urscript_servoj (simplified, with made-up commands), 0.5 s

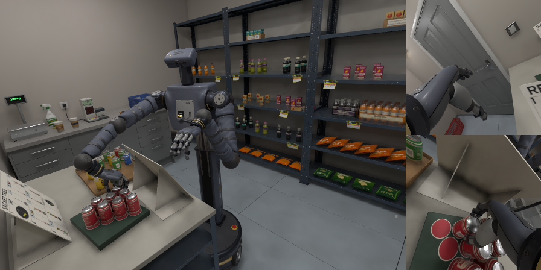R joints 77 12 -89 32 115 -100 -126, 586 -147 108, 0 0 -100, -82 57 0, 48, tips 16 15 124, 24 77 125, 6 77 125, -10 43 56, -22 42 51. L joints 22 15 -4 137 7 -86 13, 538 225 328, 57 0 -82, -82 0 -57, 96, tips 15 12 123, 21 -106 124, 4 -106 125, -13 -107 122, -28 -104 102. Torso joints 802. Base. Camera 1188 694 694, -82 -45 -34, -45 89 -9
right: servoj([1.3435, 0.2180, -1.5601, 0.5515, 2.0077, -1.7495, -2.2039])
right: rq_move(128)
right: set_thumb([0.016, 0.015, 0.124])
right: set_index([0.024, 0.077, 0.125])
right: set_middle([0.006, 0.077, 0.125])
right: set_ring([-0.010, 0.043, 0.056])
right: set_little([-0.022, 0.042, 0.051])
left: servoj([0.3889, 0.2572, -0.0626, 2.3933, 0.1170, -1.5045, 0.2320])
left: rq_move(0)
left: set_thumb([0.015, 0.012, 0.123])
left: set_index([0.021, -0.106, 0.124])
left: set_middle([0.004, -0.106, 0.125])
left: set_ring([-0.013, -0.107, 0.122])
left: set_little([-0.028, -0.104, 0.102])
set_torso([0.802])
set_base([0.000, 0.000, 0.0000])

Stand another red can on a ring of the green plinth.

right: servoj([1.3410, 0.2157, -1.5604, 0.5478, 2.0059, -1.7478, -2.2060])
right: rq_move(99)
right: set_thumb([0.015, 0.010, 0.125])
right: set_index([0.023, 0.083, 0.125])
right: set_middle([0.006, 0.084, 0.125])
right: set_ring([-0.010, 0.041, 0.060])
right: set_little([-0.022, 0.041, 0.054])
set_base([0.000, 0.000, 0.0003])
